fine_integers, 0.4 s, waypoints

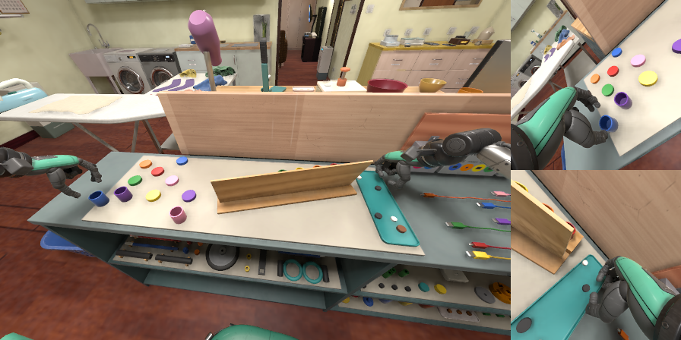R 608 -303 54, -8 -3 -100, 94 33 -9, 13, tips 18 27 106, 17 67 108, 6 44 74, -10 40 66, -21 39 60. L 392 600 98, 0 2 -100, -100 1 0, 47, tips 15 -16 125, 24 -78 126, 6 -78 125, -10 -40 66, -21 -39 59. Base. Head 12 34. Camera 158 18 465, 71 17 -68, 20 -98 -3
60761,-30296,5356,-17804,-25232,1078,1279,1752,2733,10640,1743,6670,10753,639,4353,7420,-964,4040,6557,-2139,3901,5973,39151,59983,9827,-21965,22288,175,4708,1484,-1590,12478,2392,-7823,12593,605,-7774,12530,-970,-4019,6623,-2146,-3916,5950,0,0,0,2022,5856

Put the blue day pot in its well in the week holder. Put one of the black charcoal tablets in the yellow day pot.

60784,-30322,5336,-17803,-25229,1082,1283,1749,2727,10640,1742,6673,10747,639,4354,7432,-967,4041,6536,-2104,3909,5924,38975,60685,9044,-22069,22199,192,4733,1471,-1603,12478,2397,-7834,12592,603,-7857,12560,-988,-4013,6559,-2128,-3926,5952,2,-5,-3,2014,5855
